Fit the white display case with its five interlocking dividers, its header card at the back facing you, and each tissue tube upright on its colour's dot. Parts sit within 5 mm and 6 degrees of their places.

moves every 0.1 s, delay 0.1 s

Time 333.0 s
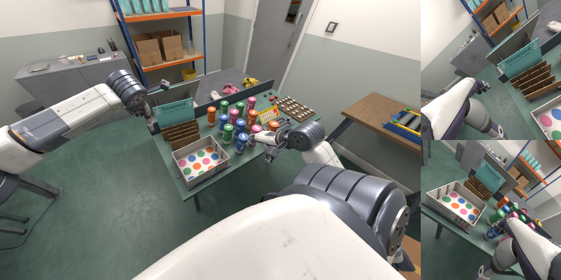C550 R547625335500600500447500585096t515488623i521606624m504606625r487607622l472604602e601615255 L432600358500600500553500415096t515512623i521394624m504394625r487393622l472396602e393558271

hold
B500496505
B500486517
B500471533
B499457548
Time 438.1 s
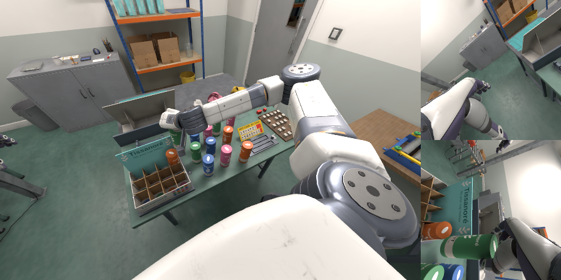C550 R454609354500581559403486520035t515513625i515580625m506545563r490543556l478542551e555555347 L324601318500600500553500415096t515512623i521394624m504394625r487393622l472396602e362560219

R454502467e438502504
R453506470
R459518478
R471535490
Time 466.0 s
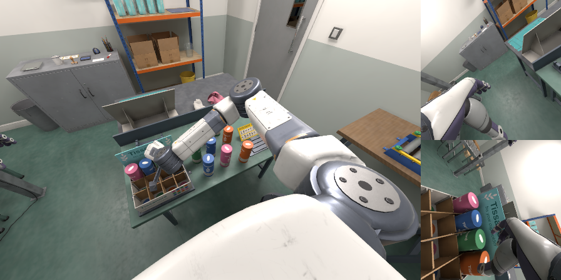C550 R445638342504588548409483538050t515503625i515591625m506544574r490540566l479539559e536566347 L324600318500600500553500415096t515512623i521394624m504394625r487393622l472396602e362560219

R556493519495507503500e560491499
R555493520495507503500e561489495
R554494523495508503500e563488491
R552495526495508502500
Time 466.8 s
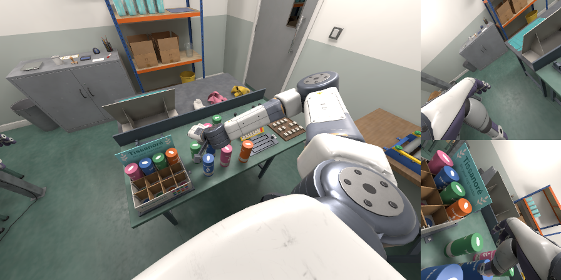C550 R486634362505594535420483558050t515502625i515591625m506544574r490540566l479539559e581558338 L324599318500600500553500415096t515512623i521394624m504394625r487393622l472396602e362559219

R531511536496506503500
R519520522
R508521509
R502513503
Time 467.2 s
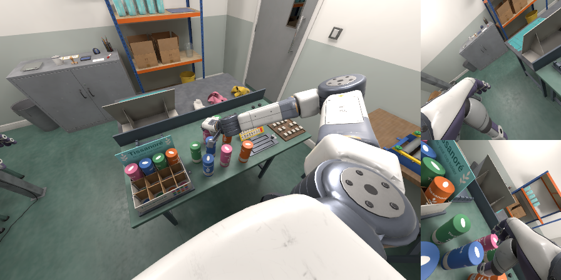C550 R497640374504595530425483563050t515502625i515591625m506544574r490540566l479539559e587559335 L324600318500600500553500415096t515512623i521394624m504394625r487393622l472396602e361560219

hold
hold
hold
hold
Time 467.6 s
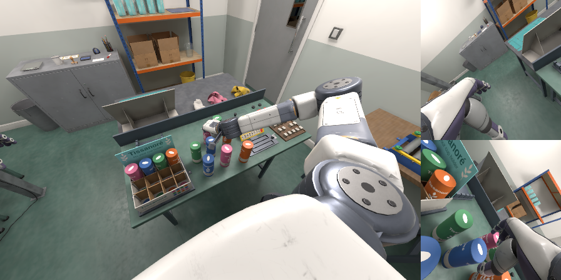C550 R497642375504595531425483563050t515502625i515591625m506544574r490540566l479539559e587560335 L324600318500600500553500415096t515512623i521394624m504394625r487393622l472396602e362560219

hold
R500511499
R500522498500499499500
R500527498
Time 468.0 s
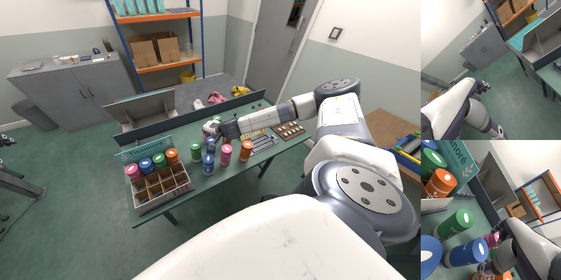C550 R497646374504595530424483563050t515503625i515591625m506544574r490540566l479539559e586562335 L324600318500600500553500415096t515512623i521394624m504394625r487393622l472396602e362560219

R499524500500500500500
R500515500
R500506500e497500502
hold
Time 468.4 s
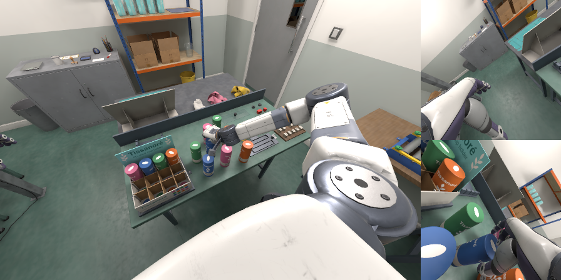C550 R497652374504595530424483563050t515502625i515591625m506544574r490540566l479539559e583565336 L324600318500600500553500415096t515512623i521394624m504394625r487393622l472396602e362560218

Rt500505500i500493500
Rt500511500i500487500
R500501500t500511500i500488500
Rt500509500i500495500
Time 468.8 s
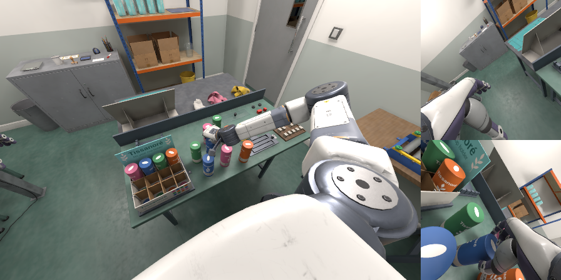C550 R497652374504595530424483563037t515510625i515581625m506544574r490540566l479539559e583564337 L324600318500600500553500415096t515512623i521394624m504394625r487393622l472396602e362559219

Rt500499500
Rt500503500i501493500m500500499r500500499l500500499
Rt500508499i501489499m500500497r500500497l500500497
Rt501510499i501489499
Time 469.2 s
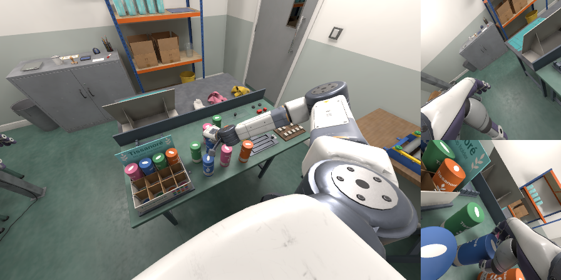C550 R497652374504595530424483563036t515510625i515580625m506544573r490540565l479540558e583564337 L324600318500600500553500415096t515512623i521394624m504394625r487393622l472396602e362559219

Rt501512499i501488499m500500497r500500497l501500497
Rt501513499i501487499m500500497r500500497
Rm500500497l500501498
Rm500500497r500500497l500500498
hold
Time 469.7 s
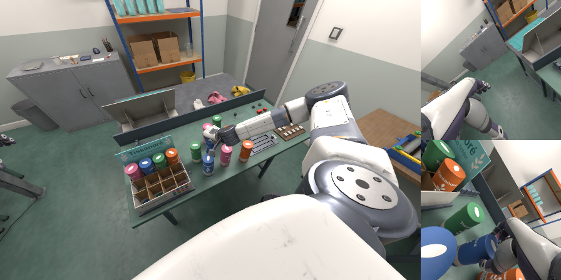C550 R497652374504595530424483563035t515511624i515579626m506544567r491540560l479540554e583564337 L324600318500600500553500415096t515512623i521394624m504394625r487393622l472396602e362559219

Rm500500497r500500497l500501498
hold
Rm500500497r499501498l500501498
R501492500
R500479500
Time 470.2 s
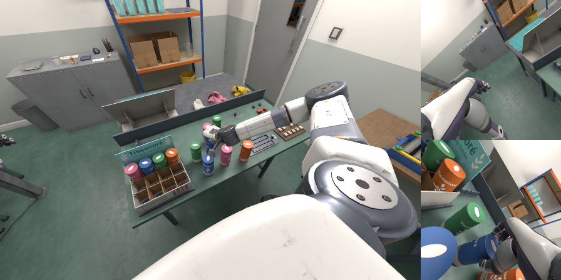C550 R497651374505595530424484563035t515511624i515579626m506544564r490540557l479541552e583564336 L324600318500600500553500415096t515512623i521394624m504394625r487393622l472396602e362559219

R500462501m500501499r500502499l500501499
R499447500
R500439500e517475491
R500438499e515475490 Le500498499
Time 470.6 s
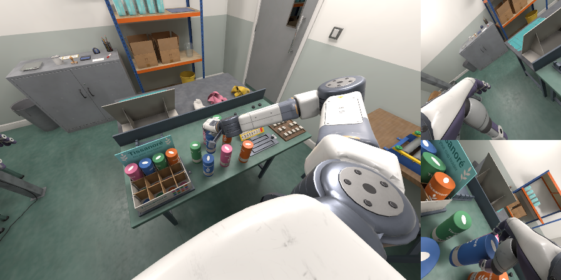C550 R497633374504595531424483563036t515511624i515579626m506545563r490542556l478542551e589557333 L324600318500600500553500415096t515512623i521394624m504394625r487393622l472396602e362560219

R496441497500499500500
R490445493500497500500
R478457485500494500500
R464477475500490500500e479487513
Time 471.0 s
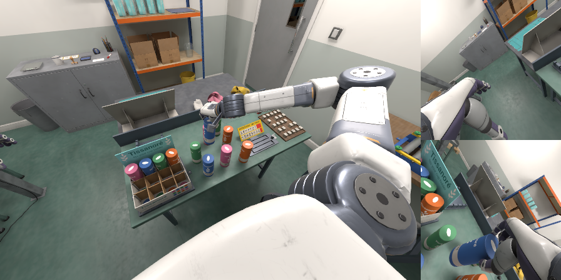C550 R493612371503595531422483560036t515511624i515579626m506545563r490542556l478542551e591550331 L324600318500600500553500415096t515512623i521394624m504394625r487393622l472396602e361559219

R453492467500487500500e466489520
R450499464500486499500e461492522
R452501462499486500500e461494519
R455501460499487500500e459495518
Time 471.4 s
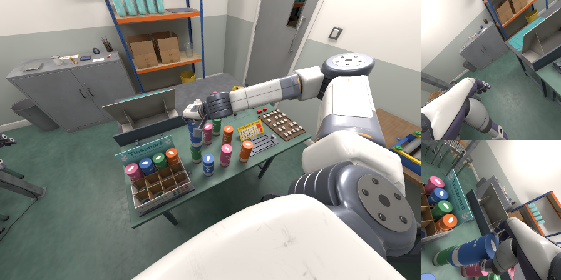C550 R474609357498595531412484545036t515511624i515579626m506545563r490542556l478542551e577546339 L324600318500600500553500415096t515512623i521394624m504394625r487393622l472396602e362559218

R457500458500487500500e457496516
R457500457500487500500e456497515
R464513463500488501500e460505511
R475531474500492501500
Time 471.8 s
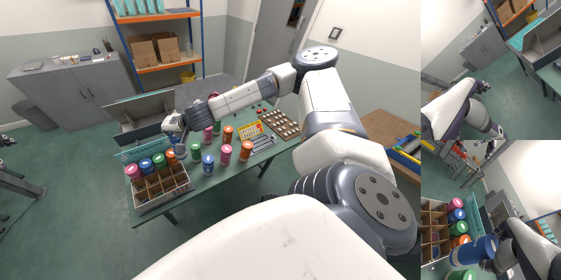C550 R457611341493595530406484529036t515511624i515579626m506545563r490542556l478542551e560545346 L324600318500600500553500415096t515512623i521394624m504394625r487393622l472396602e362559219

R487543486500496500500
R496541495
R500529499
R501514500
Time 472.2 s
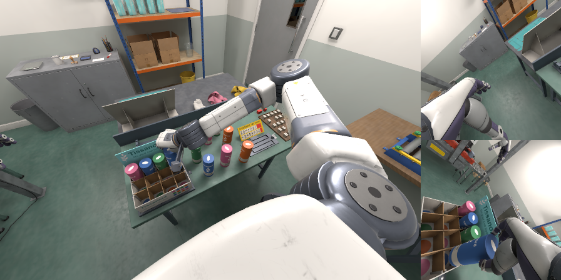C550 R454626337492595530405484525036t515511624i515579626m506545563r490542556l478542551e554555347 L324600318500600500553500415096t515512623i521394624m504394625r487393622l472396602e362559218

R500504500
hold
hold
hold
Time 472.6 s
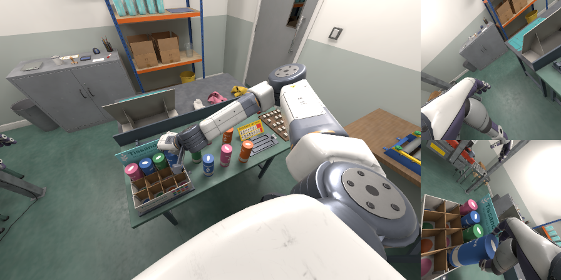C550 R454627338492595530405484525036t515511624i515579626m506545563r490542556l478542551e554556347 L324600318500600500553500415096t515512623i521394624m504394625r487393622l472396602e362559219

hold
R500505500
R499511501500499500500
R499515501e495506500
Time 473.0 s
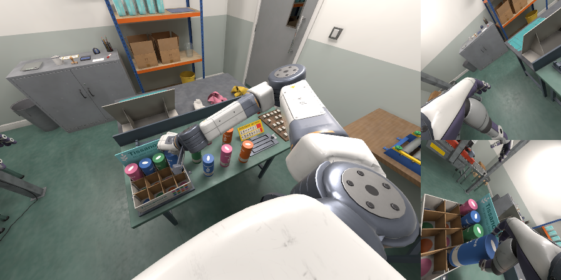C550 R454629338491595530405484525036t515511624i515579626m506545563r490542556l478542551e554558347 L324600318500600500553500415096t515512623i521394624m504394625r487393622l472396602e362559219

R499514501
R499509500
hold
R501501500
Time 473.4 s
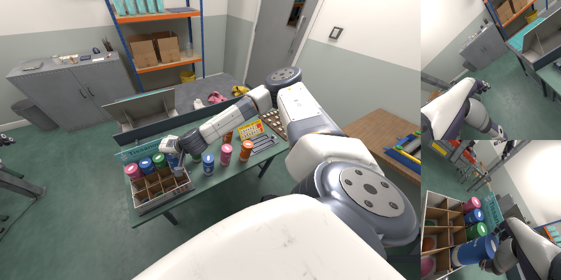C550 R453633338491595529404484525036t515511624i515579626m506545563r490542556l478542551e553559347 L324599318500600500553500415096t515512623i521394624m504394625r487393622l472396602e362559218

hold
R500500500
hold
hold
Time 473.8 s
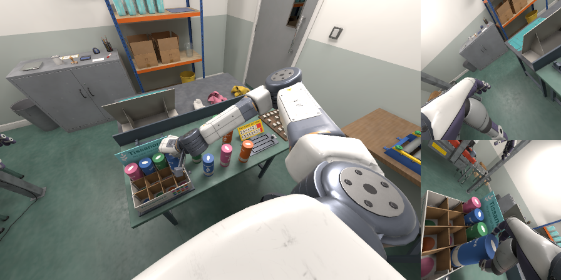C550 R453633338491595529404484525036t515511624i515579626m506545563r490542556l478542551e553559347 L324599318500600500553500415096t515512623i521394624m504394625r487393622l472396602e362559219

R500512500
R500526500
R501536500
R501535500e494523497
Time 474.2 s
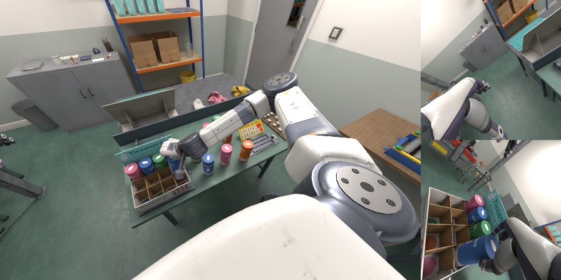C550 R453641338491595529404484525036t515511624i515579626m506545563r490542556l478542551e552565347 L324599318500600500553500415096t515512623i521394624m504394625r487393622l472396602e362559219

R500529500
R500521499
R500512499
R500505500t501509500i501491499r500501500
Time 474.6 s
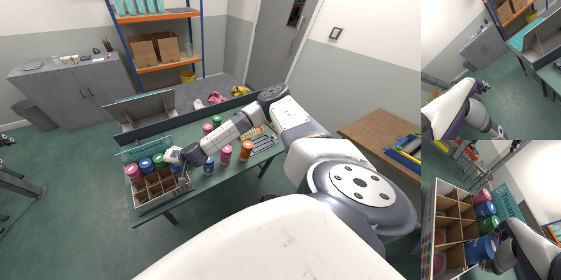C550 R453651338491595530404484524036t515511624i515579626m506545563r490542556l478542551e550572346 L324600318500600500553500415096t515512623i521394624m504394625r487393622l472396602e362559219

Rt500503500i500497500
R500500500t500499500i500501500r500499500
Rt500497500i500503500r500499500
Rt500495500i500505500
Ri500507500m500499505r500499504l500498504
Rt500499500i500505500m500498507l500499503
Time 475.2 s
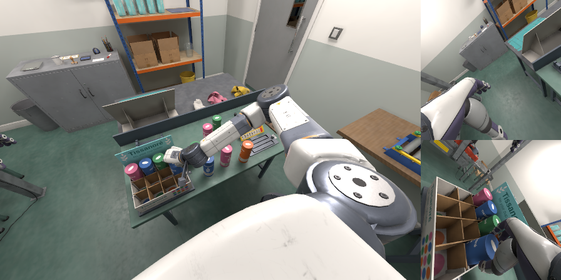C550 R453651338491595529404484525043t515506625i515583626m506545563r490542556l478542551e550572346 L324600318500600500553500415096t515512623i521394624m504394625r487393622l472396602e362559218

Rt500501500i500502500m500499508r500499507l501498506
R501492500t500502500m500500506l500499503
R502479500m500501504r500500504l500500503
R508473511500501500500t500496500i500504500l500500502e512477502
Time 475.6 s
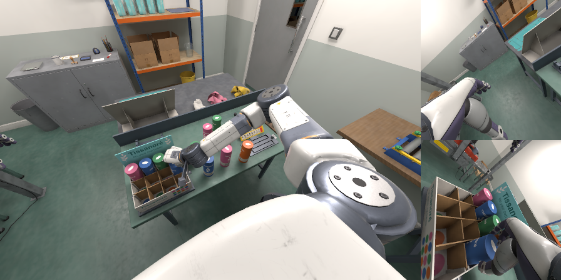C550 R454649338491595529404484525043t515507625i515587626m506543572r490540564l478540557e551570346 L324600318500600500553500415096t515512623i521394624m504394625r487393622l472396602e362559218

R519478529500503500500m500500501r500500502
R528486544500505500500m500500501
R531491551500505500500l500500501
R531492553500505500500e532483493
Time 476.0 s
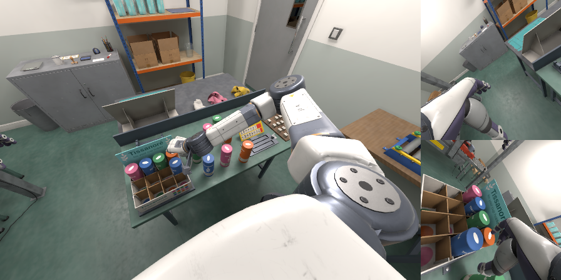C550 R462641350493595530406484529049t515503625i515591626m506544574r490540566l478540558e563562345 L324600318500600500553500415096t515512623i521394624m504394625r487393622l472396602e362559219

R531493553500505500500e527482493
R530492552500505500500l501499501e523484493
R530492551500505500500e520486494
R531492552500505500500e515485494 Le500500500
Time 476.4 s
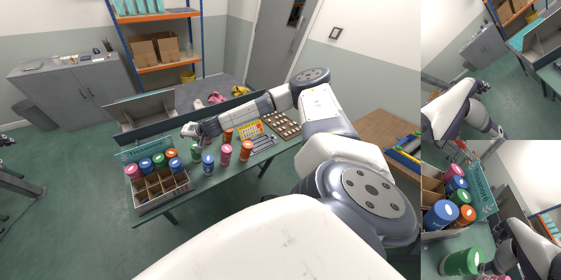C550 R474638371495595530408484535049t515503625i515591626m506544574r490540566l479539560e573556342 L324600318500600500553500415096t515512623i521394624m504394625r487393622l472396602e362559219

R531493552500505500500e512489495
R531494552500505500500e510493496 Le500499499
R531496551500505501500e506496497
R525504543500504501500e503505499
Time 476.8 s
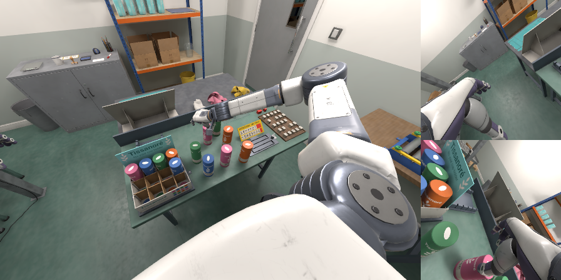C550 R487636391496595530410483541049t515503625i515591626m506544574r490540566l479539560e577552340 L324600318500600500553500415096t515512623i521394624m504394625r487393622l472396602e362560218

R516516527
R507520512
R502513503
R500503501
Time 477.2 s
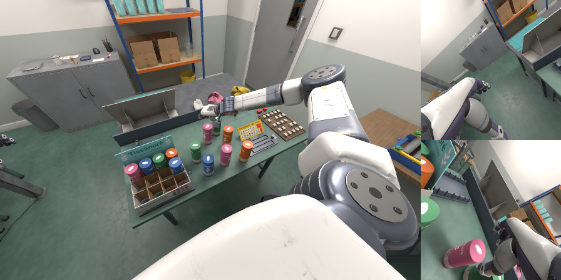C550 R493641401496595530412483544049t515503625i515591626m506544574r490540566l479539560e576556341 L324600318500600500553500415096t515512623i521394624m504394625r487393622l472396602e362559218

R500500499
hold
R500500500500501500500
hold
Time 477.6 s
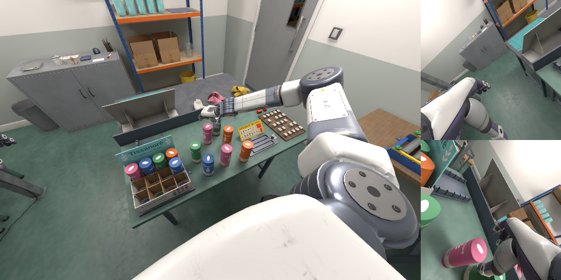C550 R493641401496595530412483544049t515503625i515591626m506544574r490540566l479539560e576556341 L324600318500600500553500415096t515512623i521394624m504394625r487393622l472396602e362559219

hold
hold
R499511499
R499523498501500499500
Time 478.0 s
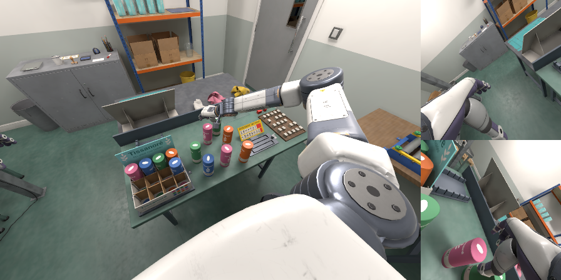C550 R493641401497595530412483544049t515503625i515591626m506544574r490540566l479539560e576557341 L324600318500600500553500415096t515512623i521394624m504394625r487393622l472396602e362559219

R499529498
R500525500
R500515500
R500506500
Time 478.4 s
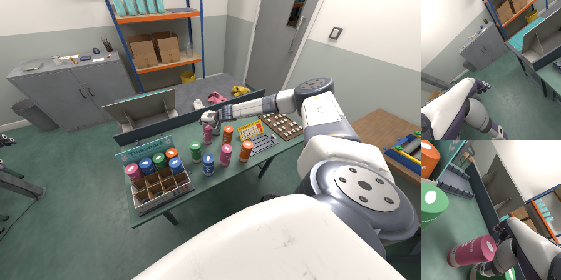C550 R492652401498595531412483544049t515503625i515591626m506544574r490540566l479539560e575565341 L324600318500600500553500415096t515512623i521394624m504394625r487393622l472396602e362559218

hold
Rt500505500i500496500
Rt500511500i500490500
R500501500t500511500i500490500
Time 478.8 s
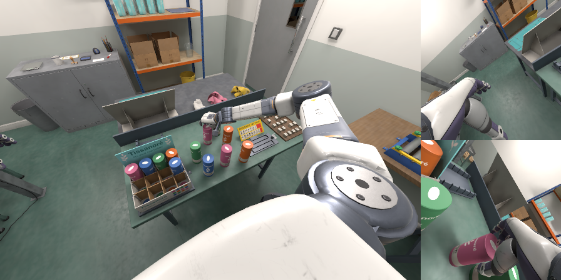C550 R492652401498595531412483544046t515505625i515588626m506544574r490540566l479539560e574565341 L324600318500600500553500415096t515512623i521394624m504394625r487393622l472396602e362559219

Rt500500499i500500499
Rt500503500i500497500m500500499r500500499l500500499
Rt501508500i501493500m500500497r500500497l500500498
Rt500513499i501488499l501500497
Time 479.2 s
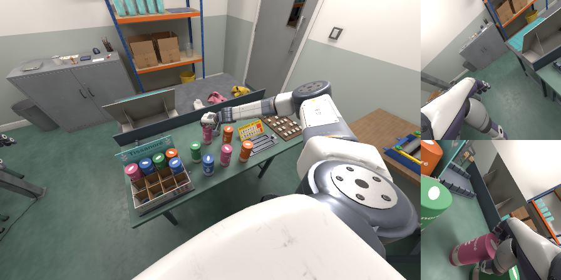C550 R492652401498595531412483544037t515511624i515583625m506544574r490540565l479539559e574566341 L324600318500600500553500415096t515512623i521394624m504394625r487393622l472396602e362559219

Rm500500497r500500497
Rt501512499i501488499m500500497r500500497l501501497
Rm500500497
Rm500500497r499500497l500500498
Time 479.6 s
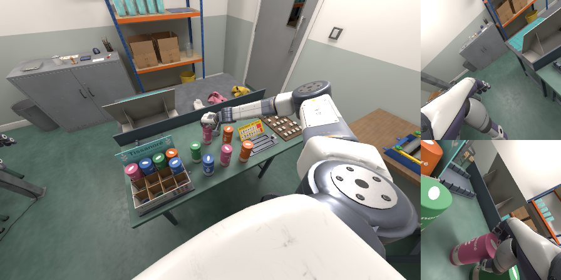C550 R492653401498595531412483544034t515513624i515581625m506544569r491540562l480539556e574566341 L324600318500600500553500415096t515512623i521394624m504394625r487393622l472396602e362559218

Rm500500497r499500497l500500498
hold
Rm500500497r500501497l500501498
R499493499
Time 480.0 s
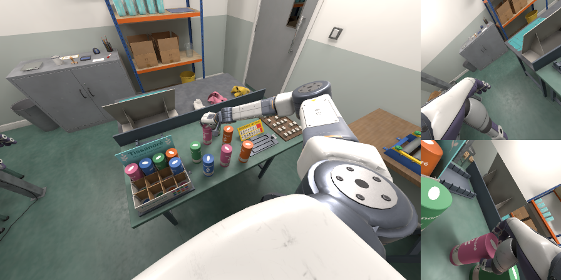C550 R492652401498595531412483544035t515513625i515581625m506544566r490540559l479540553e574566341 L324600318500600500553500415096t515512623i521394624m504394625r487393622l472396602e362559219

R498481498
R496465496m500501498r500501499l500501499
R495454493
R495446492e508463497 Le500501500
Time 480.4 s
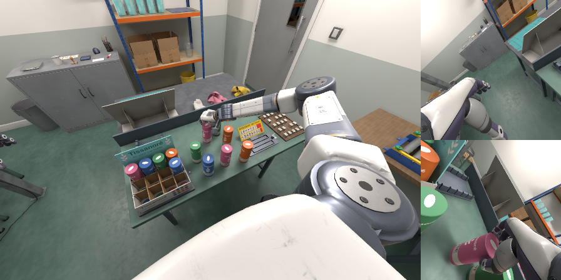C550 R491643400497595531412483544035t515512625i515581625m506544563r490541557l478541552e577558340 L324600318500600500553500415096t515512623i521394624m504394625r487393622l472396602e362559218

R494444492r500502499l500501499e509466495
R493444490e512477493
R489447486
R483454478499498500500
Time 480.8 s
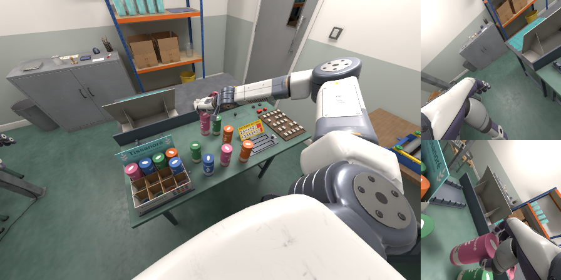C550 R489621396497595531412483544035t515512625i515581625m506545563r490543556l478542551e581548338 L324600318500600500553500415096t515512623i521394624m504394625r487393622l472396602e362559219

R477466468500497500500
R470479460500496499500
R467490456500496500500e487495506
R466498455499496500500e480497509
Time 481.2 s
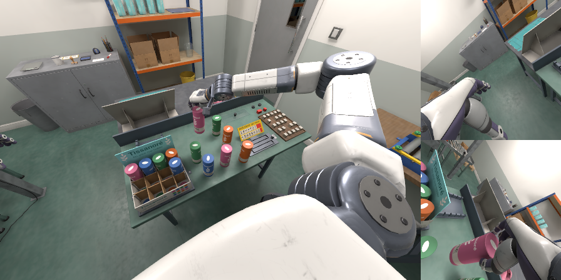C550 R479609383497595531410483541035t515512625i515581625m506545563r490543556l478542551e579545339 L324600318500600500553500415096t515512623i521394624m504394625r487393622l472396602e361559219

R466500455500496500500e477498510
R466500455500495500500e473500511
R466500454500495500500e471500511
R466500453499496500500e469499511
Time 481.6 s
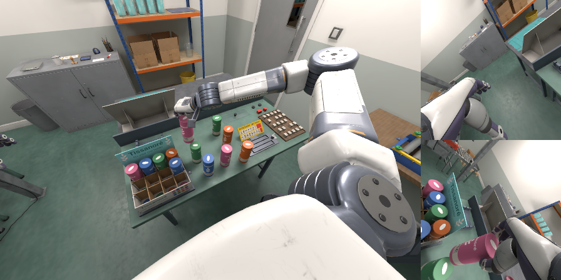C550 R465609365495595531408483535035t515512625i515581625m506545563r490543556l478542551e569545343 L324600318500600500553500415096t515512623i521394624m504394625r487393622l472396602e362559218

R467500454500496500500e465500510
R467500454500496500500e462501509
R466500455500495500500e457499507
R466502455500495500500e456499506
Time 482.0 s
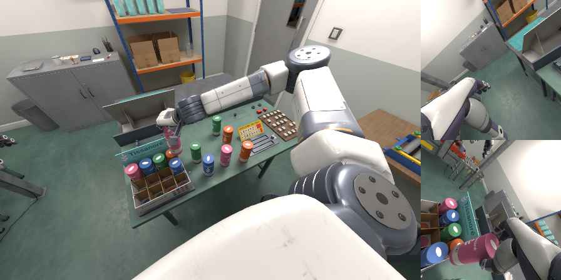C550 R452609346493595530406484530035t515512625i515581625m506545563r490543556l478542551e553545347 L324600318500600500553500415096t515512623i521394624m504394625r487393622l472396602e362560219

R467504456500495500500e452503503
R474516463e458512502
R484534477e471525502
R494544491e485530502
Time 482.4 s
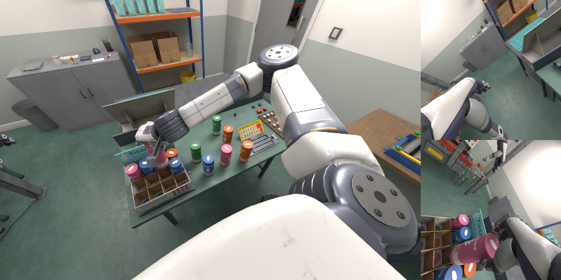C550 R440613331492595530405484525035t515512625i515581625m506545563r490543556l478542551e537549348 L324600318500600500553500415096t515512623i521394624m504394625r487393622l472396602e362559219

R499540498
R501526500500499501500
R501513500
R500503500
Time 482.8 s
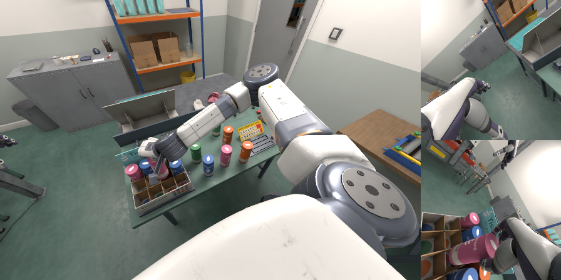C550 R439628329491595530404484525035t515512625i515581625m506545563r490543556l478542551e535558348 L324601318500600500553500415096t515512623i521394624m504394625r487393622l472396602e362560218

hold
hold
hold
hold
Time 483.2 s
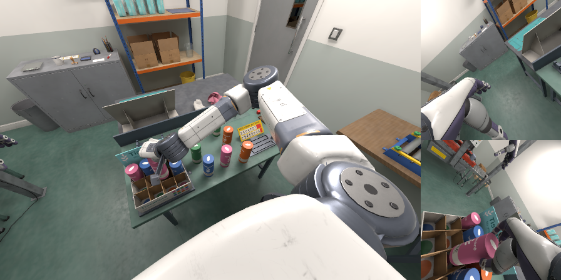C550 R439628329491595530404483524035t515512625i515581625m506545563r490543556l478542551e535558348 L324601318500600500553500415096t515512623i521394624m504394625r487393622l472396602e362560218

R502505502500501499500
R504510504500501498500
R503516504
R501516502
R500511500
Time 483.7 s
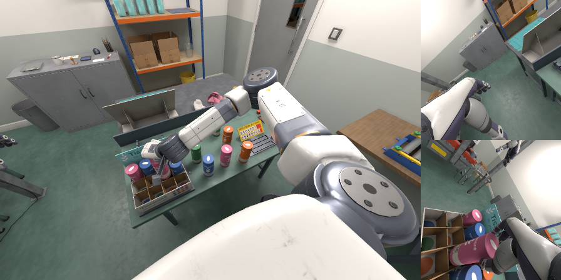C550 R440633331493595530404485525035t515512625i515581625m506545563r490543556l478542551e536561348 L324601318500600500553500415096t515512623i521394624m504394625r487393622l472396602e362560219

R500505500
hold
hold
hold
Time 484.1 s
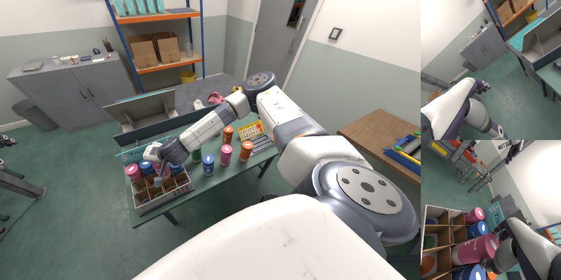C550 R440635331493595530404485525035t515512625i515581625m506545563r490543556l478542551e536562348 L324601318500600500553500415096t515512623i521394624m504394625r487393622l472396602e362560218

R500512500e498505500
R500525500e496513499
R500535499
R500534500
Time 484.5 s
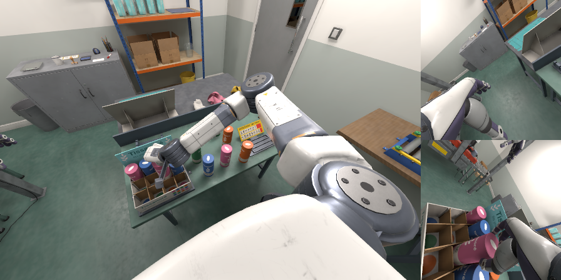C550 R440640331493595530404485525035t515512625i515581625m506545563r490543556l478542551e534566347 L324600318500600500553500415096t515512623i521394624m504394625r487393622l472396602e362559219

R501530500
R501522500
R500512499
Rt500509499i500492499
